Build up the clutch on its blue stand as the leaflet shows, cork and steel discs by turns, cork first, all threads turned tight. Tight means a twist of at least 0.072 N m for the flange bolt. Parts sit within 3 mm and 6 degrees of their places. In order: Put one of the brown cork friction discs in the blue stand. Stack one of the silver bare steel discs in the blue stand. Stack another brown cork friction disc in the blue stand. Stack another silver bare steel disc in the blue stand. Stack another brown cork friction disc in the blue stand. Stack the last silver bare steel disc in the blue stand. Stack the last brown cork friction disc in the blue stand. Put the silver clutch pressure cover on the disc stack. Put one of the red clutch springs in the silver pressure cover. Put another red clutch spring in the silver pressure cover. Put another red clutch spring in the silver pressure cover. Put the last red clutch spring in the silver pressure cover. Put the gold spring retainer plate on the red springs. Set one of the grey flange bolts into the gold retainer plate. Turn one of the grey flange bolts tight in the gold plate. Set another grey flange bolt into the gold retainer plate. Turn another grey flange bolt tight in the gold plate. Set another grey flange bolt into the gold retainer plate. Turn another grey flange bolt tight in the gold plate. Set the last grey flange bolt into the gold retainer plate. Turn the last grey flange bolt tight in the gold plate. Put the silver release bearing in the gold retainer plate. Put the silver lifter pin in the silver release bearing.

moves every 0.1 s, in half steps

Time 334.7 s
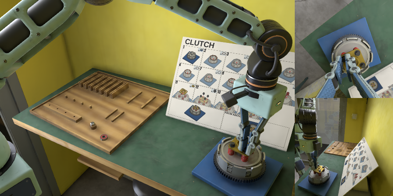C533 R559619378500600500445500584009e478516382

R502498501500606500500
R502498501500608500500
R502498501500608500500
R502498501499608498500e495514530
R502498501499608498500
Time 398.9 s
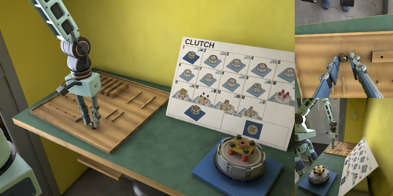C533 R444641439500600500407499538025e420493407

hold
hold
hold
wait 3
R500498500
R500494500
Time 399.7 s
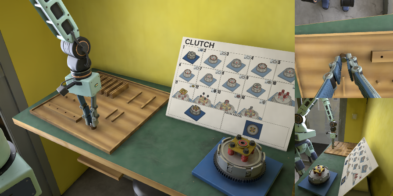C533 R444640439500600500407499538015e420492406

R500488500
R500480500
R502466499
R506452495
R520444489500502500500
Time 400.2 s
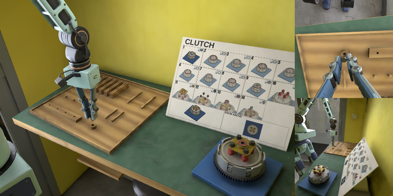C533 R445631439500600501408499538015e418488401

R539442482500504500500
R563452470499506502500
R580464463499508502500
R592470456498508499500
R597472453499508498500
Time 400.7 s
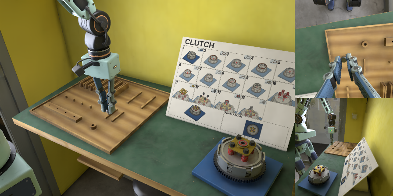C533 R465620429499600501410499544015e423483390

R594474455500508500500
R597472453500508500500
R597472453498508499500e529504494
R597474453499508498500e530508498
R596476455501508498500
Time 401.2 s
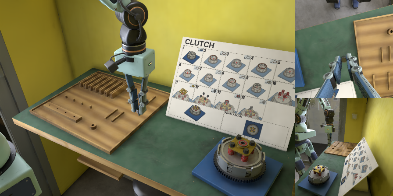C533 R491612417499600501414499551015e432484387

R599476452500510500500
R599480452498510499500
R597486453499508498500
R599490454501508498500
R599494454501508498500
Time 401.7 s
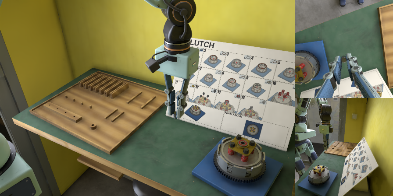C533 R519608404499600501418499558015e446489386

R601498452501508498500
R599500454501508498500
R599498452501508498500
R597498451501508498500e564552494
R590506457501508498500e560554493
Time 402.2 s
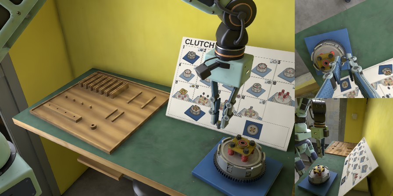C533 R546607391498600501423498564015e465502384

R579514465499506498500
R561520470499506498500
R542524479
R524522490
R511516497
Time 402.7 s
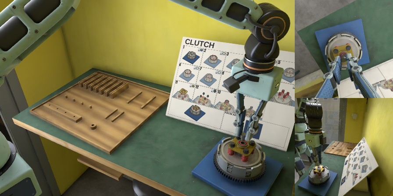C533 R559613385499600501425499566015e477513381

R504508499
R500502500
hold
hold
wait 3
R500502500
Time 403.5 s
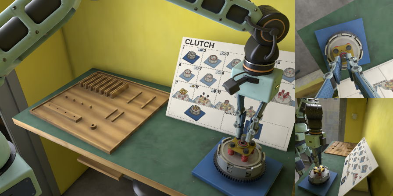C533 R559614385499600501425499566015e477514381

hold
hold
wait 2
R500502500
R500506500
R500510500
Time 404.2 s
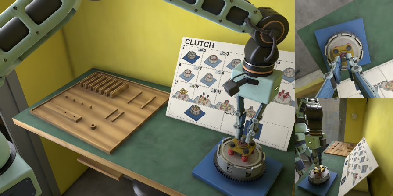C533 R559615385499600501425499566015e477514381

R500510500
R500510500
R500508500
R500508500
R500508500
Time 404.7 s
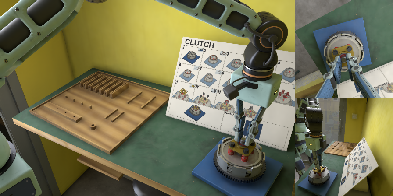C533 R559617385499600501425499566015e478515382

R500506500
hold
hold
R500502500500500500510
R500502500500500500509
hold
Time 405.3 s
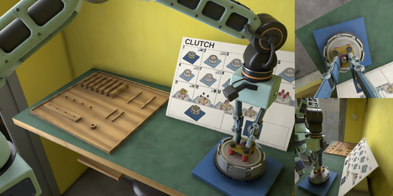C533 R559618385499600501425499566024e478515382

hold
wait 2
R500492500
R498484499
R494470498
R488458499500500500540
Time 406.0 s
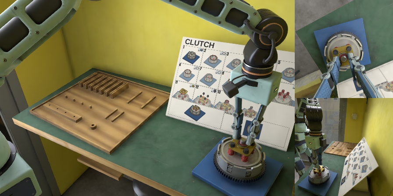C533 R559614385500600501425499566024e477513381

R476448495500500500540
R465440492499500502540
R455436489499500502540
R451438490500500500535
R453446490
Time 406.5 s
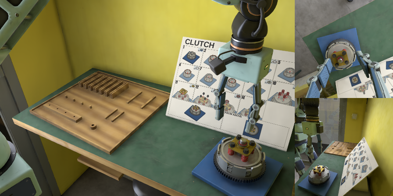C533 R549598383500600501425499566074e466500379

R461452491
R473468494
R482480497
R492492498
hold
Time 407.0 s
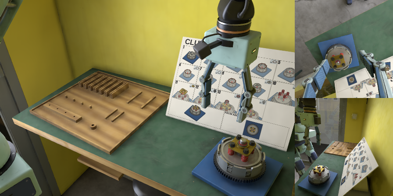C533 R542590381500600501425499566080e458493377

hold
hold
hold
hold
hold
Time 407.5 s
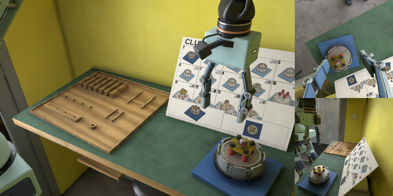C533 R542590381500600501425499566080e459493377

hold
hold
hold
hold
hold
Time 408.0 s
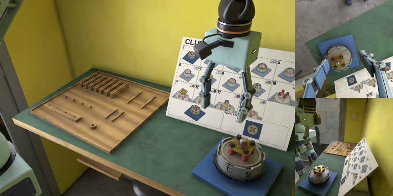C533 R542590381500600501425499566081e459493377

done
